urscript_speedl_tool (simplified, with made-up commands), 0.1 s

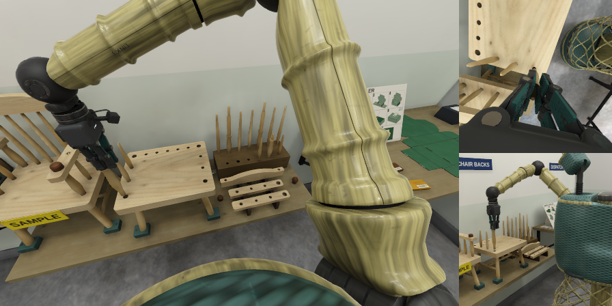R -360 365 356, 0 100 0, 24 0 -97, 10. Base. Head -24 43. Camera 780, 0 68 73, 100 0 0

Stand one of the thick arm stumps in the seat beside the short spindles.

speedl(in_tool([0.007, -0.009, 0.037, 0.00, 0.00, 0.00]), a=5)
rq_move(255)
set_base([0.000, 0.000, 0.00])
set_head([0.00, 0.00])
